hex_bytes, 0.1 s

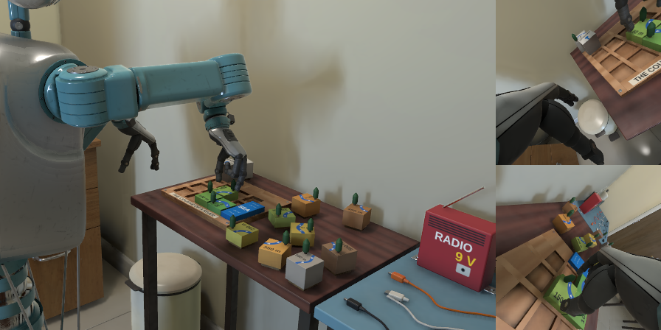R -28 493 1269, -13 99 -11, 68 1 -73, 38, tips 15 10 125, 15 83 126, 6 43 74. L -280 501 1368, -11 99 -13, -63 -17 -75, 96, tips 15 12 123, 21 -106 124, 4 -106 125. Base. Camera 559, 2 33 94, 100 -5 0

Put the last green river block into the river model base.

81A8F175B8168368A59A3800800800800800800800800800800800800800800800000800800800800800800800800800800800800
